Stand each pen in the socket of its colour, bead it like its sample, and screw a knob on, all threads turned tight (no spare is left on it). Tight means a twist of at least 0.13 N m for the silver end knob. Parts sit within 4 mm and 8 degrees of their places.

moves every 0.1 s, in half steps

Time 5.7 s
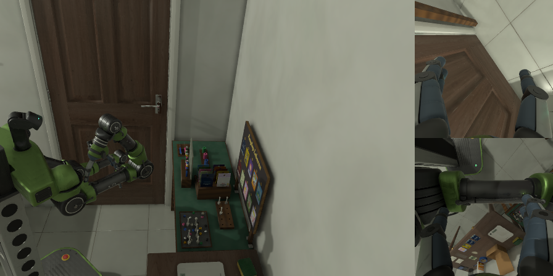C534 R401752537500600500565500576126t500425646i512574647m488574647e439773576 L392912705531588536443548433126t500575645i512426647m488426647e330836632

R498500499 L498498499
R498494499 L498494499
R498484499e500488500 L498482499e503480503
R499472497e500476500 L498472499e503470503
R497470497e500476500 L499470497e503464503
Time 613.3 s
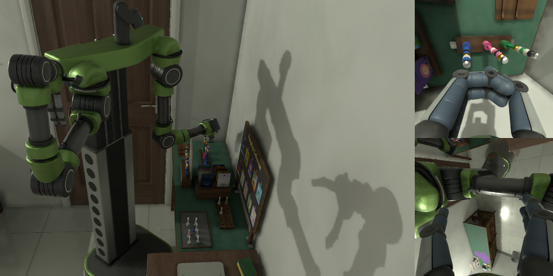C534 R399631478502590543507543410126t500425646i512574647m488574647e399674437 L532815701500598521499479598000t500510646i512524594m488523596e463756621

L493500510500476500500
L488500519500456500500
L483500525500440500500
L479502528499428502500
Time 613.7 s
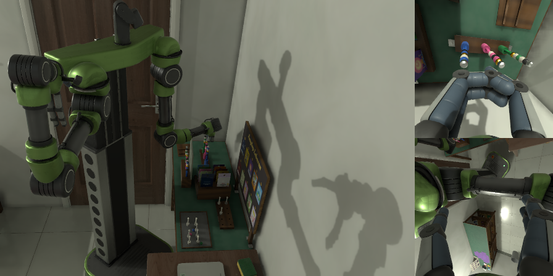C534 R399631477502590543507543410126t500425646i512574647m488574647e399674437 L530815703497598521481479596000t500510646i512524594m488523596e466756624

L478502532499422502500
L478500532499418502500
L477500534499418502500
L475498533499418502500
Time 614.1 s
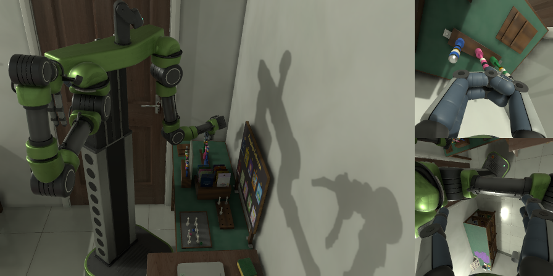C534 R399631478502590543507543410126t500425646i512574647m488574647e399674437 L526815707488598517443479579000t500510646i512524594m488523596e476755631

L475500533499418502500
L476500531500420500500
L478500530500422500500
L480498526499434502500
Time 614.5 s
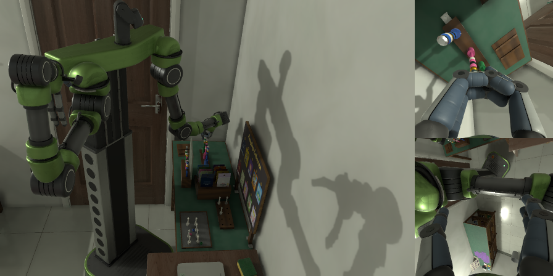C534 R399631478502590543507543410126t500425646i512574647m488574647e399674437 L523815712482598510414479547000t500510646i512524594m488523596e485752641

L484498522499448502500
L489498515499468502500
L495500507
hold
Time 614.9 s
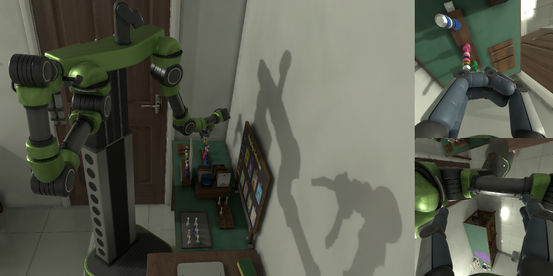C534 R400631478502590543507543410126t500425646i512574647m488574647e399674437 L521815714479598505406479527000t500510646i512524594m488523596e489750647

hold
hold
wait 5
L498498499
hold
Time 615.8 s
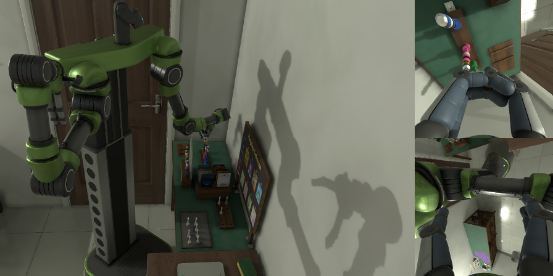C534 R399631478502590543507543410126t500425646i512574647m488574647e399674437 L521815714479598505406479526000t500510646i512524594m488523596e489750647

hold
hold
L499506502501502498500
L502516501
L502530501501504498500
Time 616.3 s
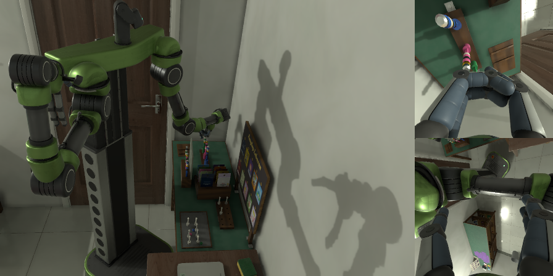C534 R399631478502590543507543410126t500425646i512574647m488574647e399674437 L521816714480598506406479527000t500510646i512524594m488523596e489750647

L502538501500506500500
L501538503500506500500
L499532502
L499526502
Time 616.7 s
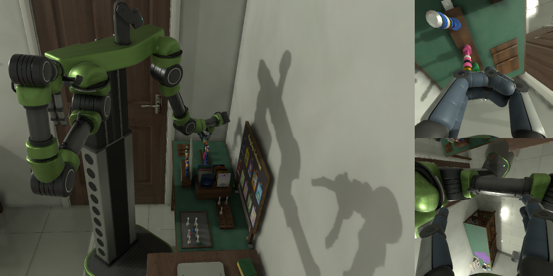C534 R400631478502590543507543410126t500425646i512574647m488574647e399674437 L521822714480598506407479529000t500510646i512524594m488523596e489749647

L497520501
L498518499
L495518496
L492520492
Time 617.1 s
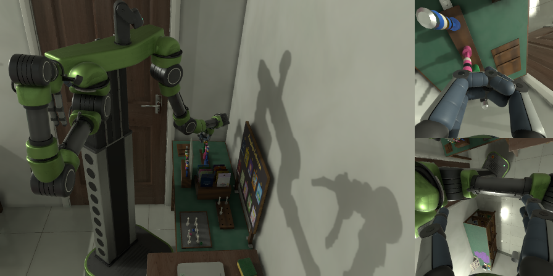C534 R399631478502590543507543410126t500425646i512574647m488574647e399674437 L521825714480598507407479529000t500510646i512524594m488523596e490749648

L490522489
L488530488498502499500
L487534490
L488538493
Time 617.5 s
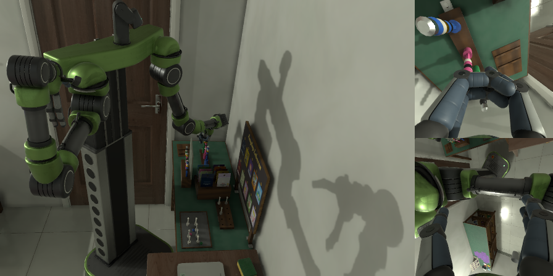C534 R399631477502590543507543410126t500425646i512574647m488574647e399674437 L521825713482598507406481530000t500510646i512524593m488524595e488750646

L489540495
L490542498499508506500
L491542501499520508500
L492542503499538508500
